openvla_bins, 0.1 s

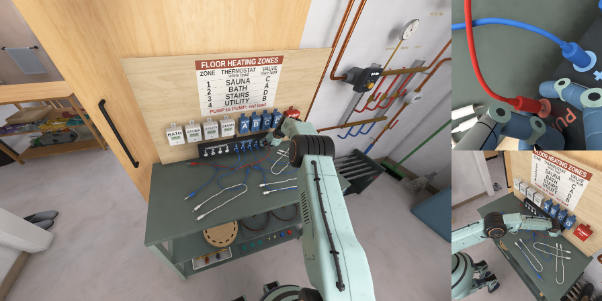R 271 -28 990, -15 42 90, -31 -88 36, 34, tips 0 28 102, 23 12 143, -19 10 144. Base. Camera 685, 0 -75 -66

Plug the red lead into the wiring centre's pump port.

129 129 126 127 130 128 78 128 128 128 128 128 128 126 128 128 128 128 128
